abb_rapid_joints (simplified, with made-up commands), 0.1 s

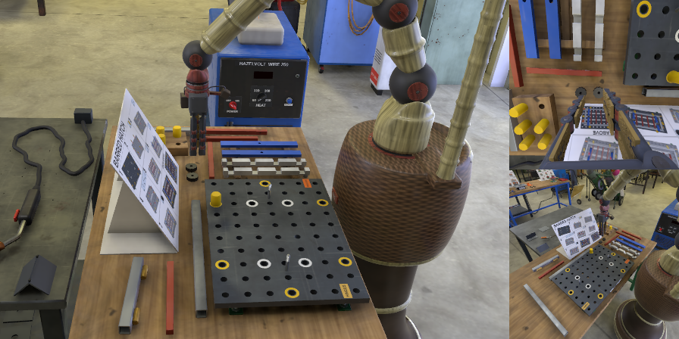R joints 8 24 27 87 1 42 -13, 625 -83 113, -1 1 -100, -6 100 1, 38. Torso joints 287. Base. Camera 695 1383 933, -14 -84 -52, -99 12 7
MoveAbsJ [8.3,24.0,26.6,87.4,1.0,42.4,-12.6], v10, fine, tool0;
g_MoveTo 38.5;
Set_torso [287.5];
Set_base [0.0,0.0,0.0];

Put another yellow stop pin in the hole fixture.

MoveAbsJ [11.8,28.1,24.8,82.2,0.3,45.0,-15.6], v300, fine, tool0;
Set_base [0.2,-0.1,0.0];
